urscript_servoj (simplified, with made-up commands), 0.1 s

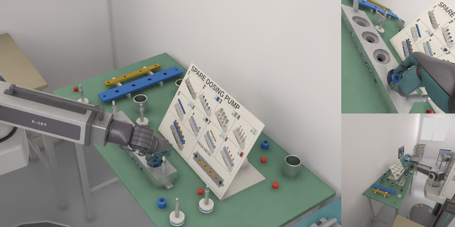R joints 40 79 28 38 -72 -81, 515 -238 50, -2 4 -100, 85 53 1, 22, tips 16 25 122, 24 61 123, 6 62 122, -8 29 64, -17 31 56. Torso joints 695. Base. Camera -15 -1318 1220, 38 68 -63, 87 -49 -1
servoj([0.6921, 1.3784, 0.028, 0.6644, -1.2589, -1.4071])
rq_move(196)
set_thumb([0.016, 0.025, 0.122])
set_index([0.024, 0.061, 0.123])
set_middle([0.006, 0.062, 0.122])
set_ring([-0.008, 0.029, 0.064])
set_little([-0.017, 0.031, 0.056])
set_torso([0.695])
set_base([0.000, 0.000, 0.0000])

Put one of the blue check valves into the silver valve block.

servoj([0.6911, 1.3798, 0.028, 0.6658, -1.2585, -1.4075])
rq_move(232)
set_thumb([0.016, 0.024, 0.122])
set_index([0.024, 0.062, 0.123])
set_middle([0.006, 0.063, 0.122])
set_ring([-0.008, 0.029, 0.065])
set_little([-0.018, 0.031, 0.056])
